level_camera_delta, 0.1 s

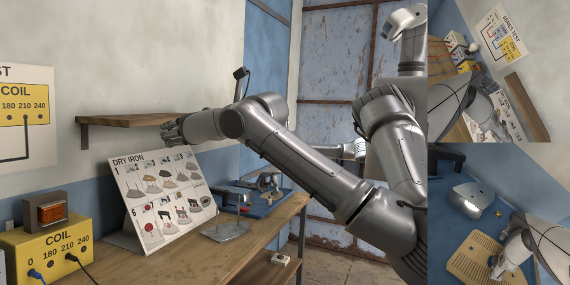R 266 441 1493, -2 100 1, -86 -2 50, 24, tips 15 23 122, 17 79 123, 7 47 80, -11 43 71. L -57 57 774, -22 8 97, 92 -31 23, 104, tips 9 10 133, 25 -112 135, 6 -113 135, -11 -113 131. Base. Camera 448, 0 13 99, 100 -3 0

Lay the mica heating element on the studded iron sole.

R500502500500500500495t500504500i500496500m500500499r500500501 L500500501500500500500 B500500500
